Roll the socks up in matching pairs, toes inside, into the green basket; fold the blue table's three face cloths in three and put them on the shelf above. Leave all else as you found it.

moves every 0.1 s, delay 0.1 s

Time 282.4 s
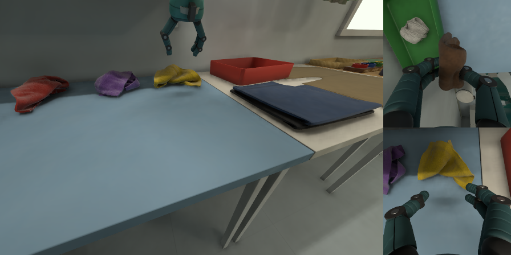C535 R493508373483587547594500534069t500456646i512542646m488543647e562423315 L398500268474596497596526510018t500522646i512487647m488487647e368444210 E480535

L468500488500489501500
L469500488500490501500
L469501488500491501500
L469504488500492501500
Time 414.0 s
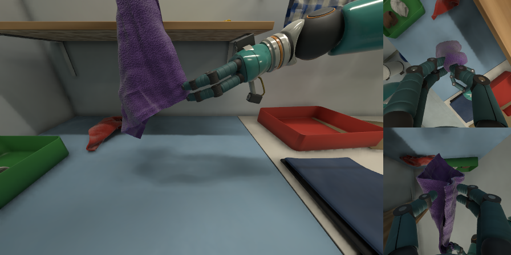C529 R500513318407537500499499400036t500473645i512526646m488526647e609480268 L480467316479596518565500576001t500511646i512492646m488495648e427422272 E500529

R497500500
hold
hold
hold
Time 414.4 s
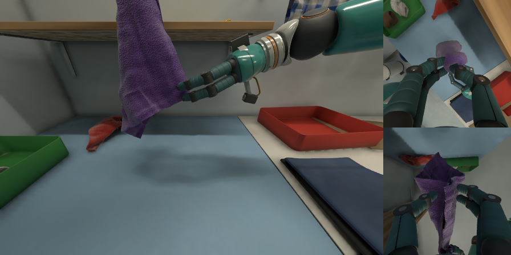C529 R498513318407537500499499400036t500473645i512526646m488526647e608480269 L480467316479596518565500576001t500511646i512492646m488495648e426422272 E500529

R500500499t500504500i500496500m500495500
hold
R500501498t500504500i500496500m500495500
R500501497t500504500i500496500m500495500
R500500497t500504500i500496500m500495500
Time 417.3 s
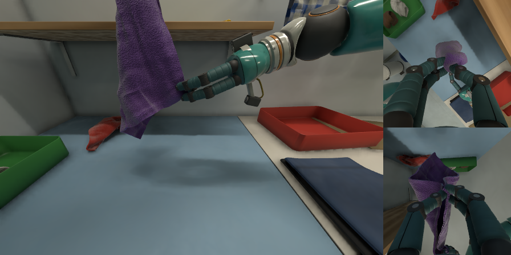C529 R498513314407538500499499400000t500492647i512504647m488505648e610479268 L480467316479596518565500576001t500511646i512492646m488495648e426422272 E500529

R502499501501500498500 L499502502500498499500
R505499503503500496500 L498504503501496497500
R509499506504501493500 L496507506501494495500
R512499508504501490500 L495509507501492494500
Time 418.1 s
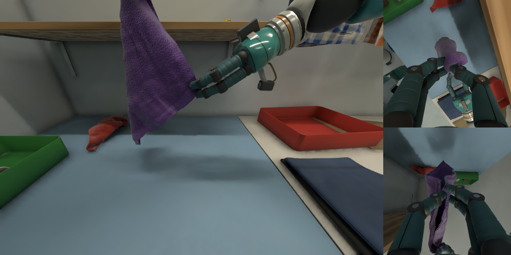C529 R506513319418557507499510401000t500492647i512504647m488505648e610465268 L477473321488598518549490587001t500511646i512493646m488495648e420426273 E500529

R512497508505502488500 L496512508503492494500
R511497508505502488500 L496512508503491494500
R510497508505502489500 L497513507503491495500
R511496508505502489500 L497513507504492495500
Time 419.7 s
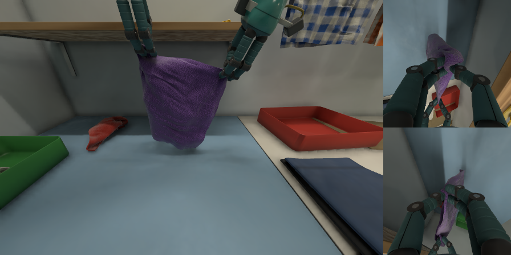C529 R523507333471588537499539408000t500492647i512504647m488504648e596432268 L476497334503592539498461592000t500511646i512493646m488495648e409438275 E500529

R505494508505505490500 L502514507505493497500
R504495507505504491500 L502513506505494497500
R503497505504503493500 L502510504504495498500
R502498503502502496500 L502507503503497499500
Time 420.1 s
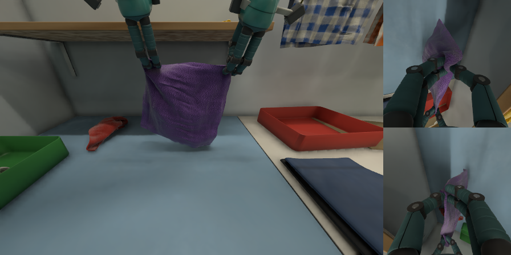C529 R525505337487588546499546411000t500492647i512504647m488504648e589427269 L477504337503588547487454588000t500511646i512493646m488495648e409441276 E500529

R501499502501501498500
R501499501
hold
hold
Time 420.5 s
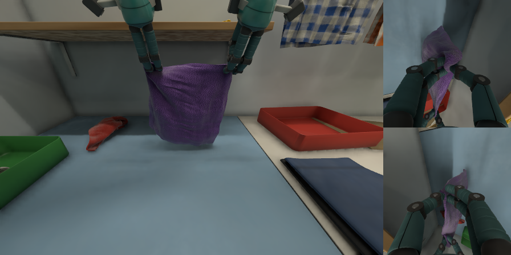C529 R526505337489588547499547412000t500492647i512504647m488504648e588426269 L477505338503588548486453587000t500512646i512493646m488495648e409442276 E500529

hold
hold
hold
hold
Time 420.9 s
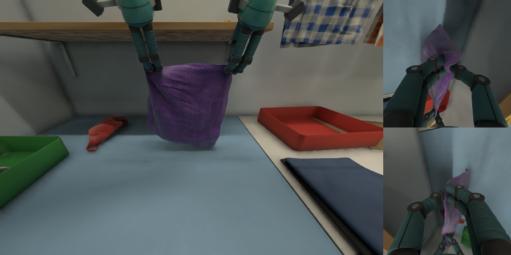C529 R526505337489588547499547412000t500492647i512504647m488504648e588427269 L477504338503588548486453587000t500512646i512493646m488495648e409442276 E500529

hold
hold
hold
hold
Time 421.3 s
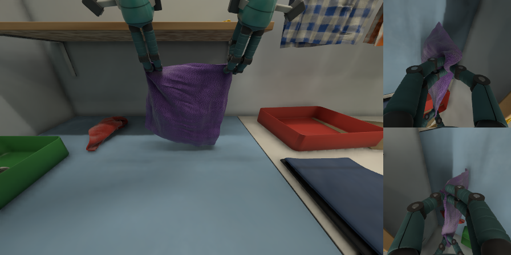C529 R526505337489588547499547412000t500492647i512504647m488504648e588427269 L477504338503588548486453587000t500512646i512493646m488495648e409442276 E500529

hold
hold
R500500502 L500503502500499500500
R500501504501500500500 L500507505
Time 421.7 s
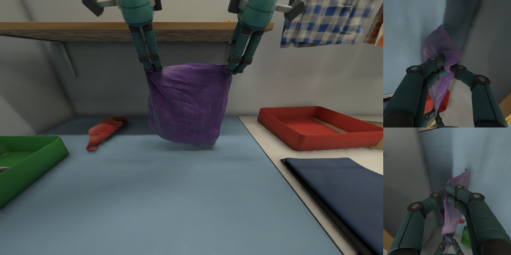C529 R526505337489588547499547412000t500492647i512504647m488504648e588427269 L477504338503588548486453587000t500512646i512493646m488495648e409442276 E500529

R499501505502500500500 L501512507502500501500e504503503
R499501505502500500500 L501515507
R500502503502500500500 L501517504502500500500
R500504499 L501518501
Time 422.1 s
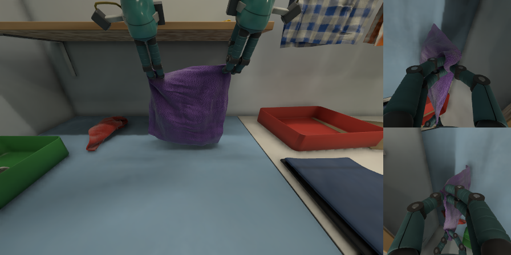C529 R525505339489587549499549413000t500492647i512504647m488504648e587427270 L477510341502587550486451586000t500512646i512493646m488495648e411443278 E500529

R500508493 L500516495501500500500
R500510488e500497498 L500513489
R500511485 L499511487
R500510484 L499510487
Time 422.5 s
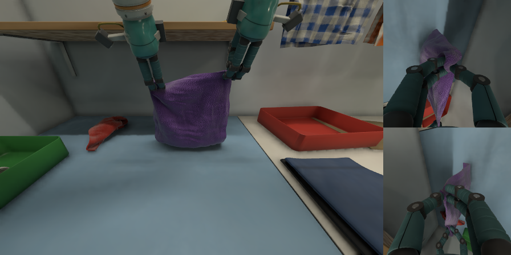C529 R525508336489586549499550413000t500492647i512504647m488504648e588427270 L478516338502586551486450586000t500512646i512493646m488495648e410447278 E500529

R501511484 L500511486
R500510484499500500500 L500510486499500500500
R500510484 L500509486498500500500
R500509484498500500500 L499509486498500500500
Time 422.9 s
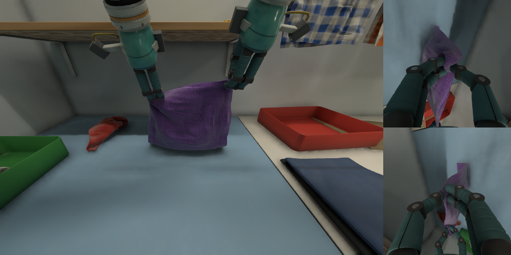C529 R525514328489587549499549413000t500492647i512504647m488504648e589427269 L478521331502587549486451586000t500512646i512493646m488495648e408449278 E500529

R500509484497500500500 L499509486498499500500
R500510483497500500500 L500509486497499500500e499500500
R500511484498500500500e499499500 L500509486497500499500e499500500
R500511485498500500500 L500510487498500499500
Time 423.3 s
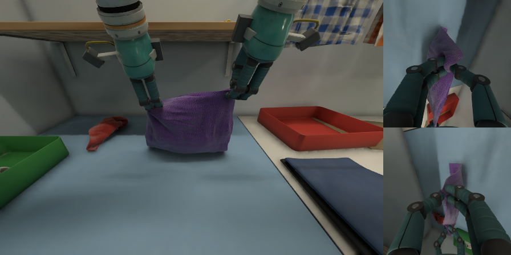C529 R525518321490588546499546411000t500492647i512504647m488504648e590428269 L478525325503589546485455588000t500511646i512493646m488495648e408449278 E500529

R500511485497500500500 L499511487498500500500
R500512486497500500500 L500512487497500500500
R500513486497500500500 L500513487497500500500
R500513486497500500500 L500513488497500499500
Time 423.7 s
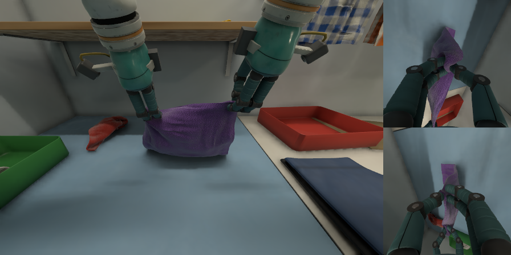C529 R525523316490590543499543410000t500492647i512504647m488504648e590428270 L477530320503590544485457589000t500511646i512493646m488495648e407451278 E500529

R500513486497500500500 L500513488497500499500
R500513487497500500500 L500513489498500500500
R500514487497500500500 L500513489497500500500
R500514487497500500500e497504503 L500514488496500499500
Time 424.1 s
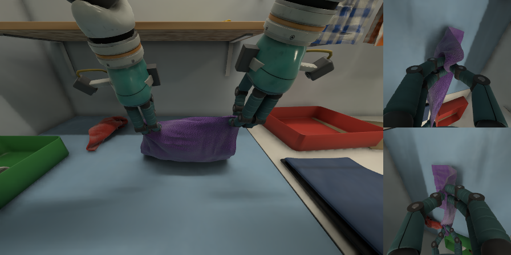C529 R525529309490592538499538408000t500492647i512504647m488504648e590432272 L477536314504592539485462591000t500511646i512493646m488495648e407455279 E500529

R500513488496500500500 L499514488496500499500t500490496
R500513488496500500500 L499513488496500499500
R500515487495500500500 L500515488495500499500
R500514487494500500500 L500514488495500499500
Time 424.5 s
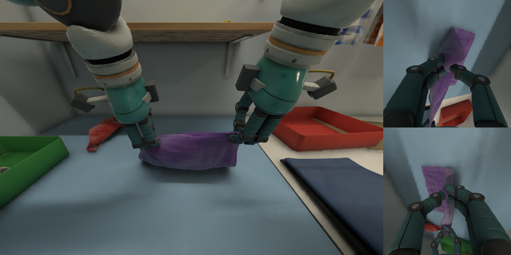C529 R525536303490594532499532405000t500492647i512504647m488504648e589435273 L477542308505594533485468593000t500511646i512493646m488495648e406459279 E500529

R500514488493500500500 L500514488494500499500e500504501
R500514489493500500500 L499514488493500499500
R501514488492500500500 L500513489492500499500
R500513489491500500500 L500513489491500499500
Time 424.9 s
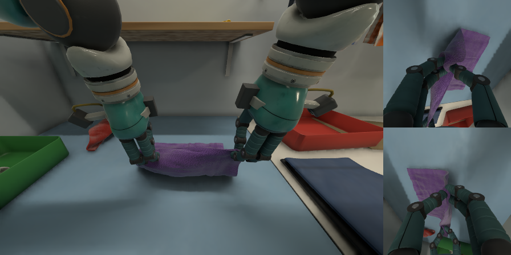C529 R525542298490597522499522402000t500492647i512504647m488504648e588438275 L477548303507597524484478596000t500511646i512493646m488495648e406461279 E500529

R500513490491500500500 L500513490491500499500
R500512491492500500500e497506504 L499512490492500498500
R500509493494500500500e497504503 L500509493494500498500
R500505496496500500500e499503502 L500506495496500499500
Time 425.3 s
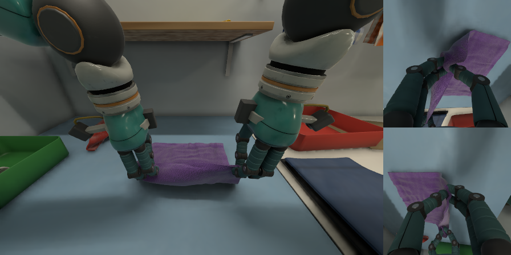C529 R525547294489599510499510401000t500492647i512504647m488504648e587441277 L477553298509599512484489598000t500511646i512492646m488495648e405464279 E500529

R500502498e500502500 L500503498498500500500
Re500501500 L500501499
R500500500
hold
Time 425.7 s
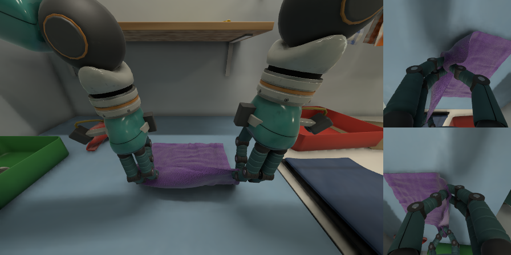C529 R524547293489599509499509400000t500492647i512504647m488504648e587441277 L477554298509599510484491598000t500511646i512492646m488495648e405465279 E500529

hold
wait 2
R500501499 L499501499
R500503497499500500500 L498503498
R500506495499500499500 L497505497499499501500
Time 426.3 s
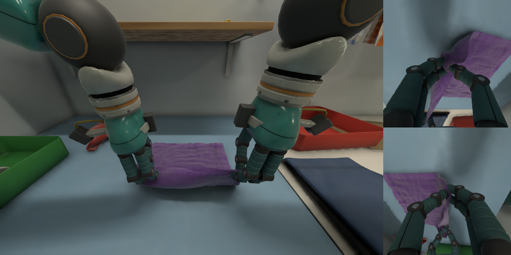C529 R525548293489599509499509400000t500492647i512504647m488504648e587442277 L477554298509599511484491598000t500511646i512492646m488495648e405465279 E500529

R500507494499500499500 L496506496499499502500
R500508493499500499500 L496507496500500502500
R501508493499500499500 L496507496
R501508493499500499500 L497506496501500501500
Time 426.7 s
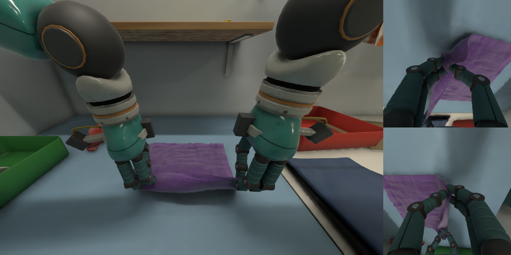C529 R524551290491599507499507400000t500492647i512504647m488504648e586444278 L476556296507599510484491598000t500511646i512492646m488495648e405466279 E500529

R500509493499500499500 L497506496
R500509494499500499500 L498507496500500501500
R501509494499500499500 L498507496500499501500
R501509495 L499506497501499501500
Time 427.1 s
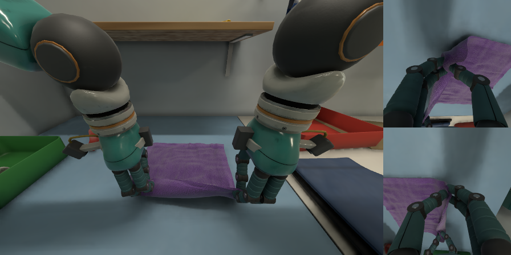C529 R524554288492600506499506400000t500492647i512504647m488504648e584446280 L475559294506599511484490598000t500511646i512492646m488495648e405468279 E500529

R501509494e495504503 L499506497501500501500
R501509494499500500500 L499506496
R500509495 L499506496501500501500
R501509496 L499506496
